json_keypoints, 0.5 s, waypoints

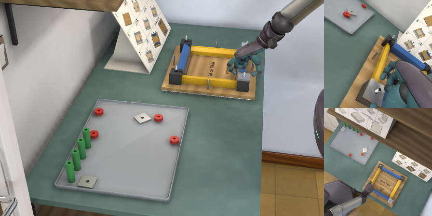R 362 -356 877, -2 5 -100, 100 -4 -3, 34, tips 15 13 111, 15 81 111, 6 43 74, -10 41 65, -21 39 57. Base. Camera 391 1155 1755, 15 -81 -57, -98 -18 0
{"arm": {"points": [364.6, -361.9, 996.8, 334.7, -355.0, 877.7, 388.7, -357.1, 876.3], "thumb": [15.0, 13.1, 110.7], "index": [15.0, 81.0, 111.2], "middle": [6.2, 43.3, 73.8], "ring": [-9.7, 41.3, 64.5], "little": [-21.2, 39.2, 57.4]}, "base": [0.0, 0.0, 0.000]}

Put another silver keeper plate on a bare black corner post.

{"arm": {"points": [426.4, -267.9, 1028.3, 397.1, -261.7, 909.0, 451.1, -264.3, 907.8], "thumb": [14.9, 13.1, 110.7], "index": [14.5, 81.6, 111.3], "middle": [6.2, 43.8, 73.3], "ring": [-9.7, 41.0, 65.8], "little": [-21.3, 39.2, 59.0]}}
